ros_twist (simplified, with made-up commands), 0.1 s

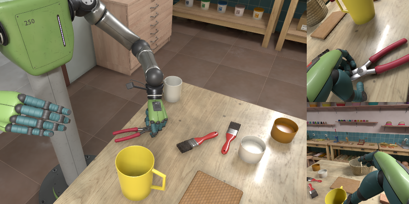R 593 -267 387, 25 70 -67, 90 8 43, 96, tips 15 -12 123, 21 106 124, 4 106 125, -13 107 122, -28 104 102. L 537 114 -4, -10 -17 -98, -85 53 0, 25, tips 16 -19 106, 16 -74 107, 6 -44 74, -10 -40 66, -21 -39 60. Camera 1036 -441 768, -50 58 -64, 76 65 0

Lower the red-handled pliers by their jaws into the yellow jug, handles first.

right_twist: {linear: {x: 0.000, y: 0.000, z: 0.000}, angular: {x: 0.00, y: 0.00, z: 0.00}}
right_gripper: {position: 0.096}
right_thumb: {thumb_x: 0.000, thumb_y: 0.000, thumb_z: 0.000}
right_index: {index_x: 0.000, index_y: 0.000, index_z: 0.000}
right_middle: {middle_x: 0.000, middle_y: 0.000, middle_z: 0.000}
right_ring: {ring_x: 0.000, ring_y: 0.000, ring_z: 0.000}
right_little: {little_x: 0.000, little_y: 0.000, little_z: 0.000}
left_twist: {linear: {x: 0.000, y: 0.000, z: 0.000}, angular: {x: 0.00, y: 0.00, z: 0.00}}
left_gripper: {position: 0.020}
left_thumb: {thumb_x: 0.000, thumb_y: -0.020, thumb_z: 0.000}
left_index: {index_x: 0.010, index_y: 0.030, index_z: 0.000}
left_middle: {middle_x: 0.000, middle_y: 0.000, middle_z: 0.000}
left_ring: {ring_x: 0.000, ring_y: 0.000, ring_z: 0.000}
left_little: {little_x: 0.000, little_y: 0.000, little_z: 0.000}
